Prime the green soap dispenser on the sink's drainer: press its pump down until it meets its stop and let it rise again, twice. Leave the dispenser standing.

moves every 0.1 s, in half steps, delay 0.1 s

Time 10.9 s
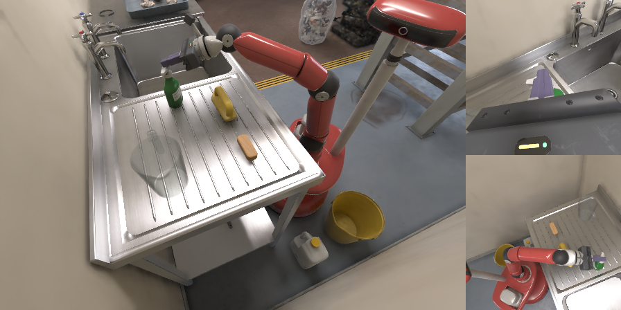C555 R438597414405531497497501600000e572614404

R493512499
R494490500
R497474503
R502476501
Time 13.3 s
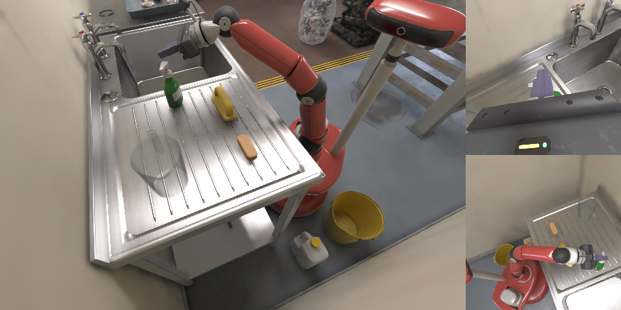C555 R438589414407538497497500600000e563616403

R571476501500500500540
R578476505499500502540
R558490503500500500540
R540502503500500497540e549488580
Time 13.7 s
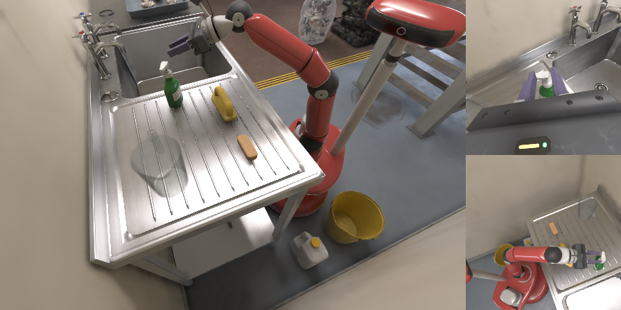C555 R449586415407537497497501600036e575613407

R538500502500500497540e539494604
R546490506500500500540e538500600
R555490501502500501530e539504580
R561490500502500501500
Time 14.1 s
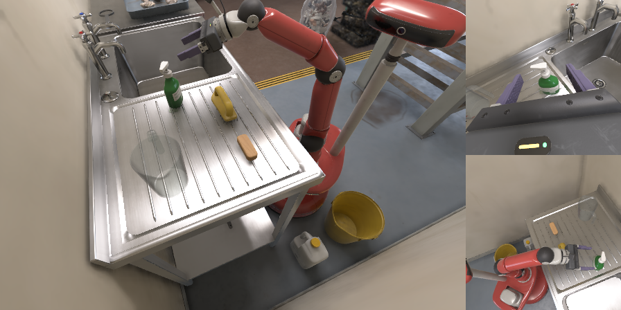C555 R458586415408538496497501600094e584611426

R545494500
hold
hold
hold
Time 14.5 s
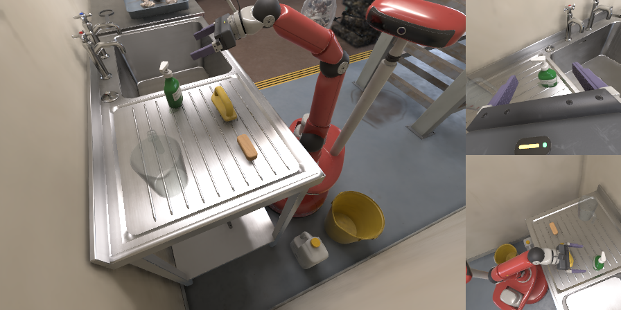C555 R467584416407537497497500600110e590612435

hold
R501498498
hold
hold
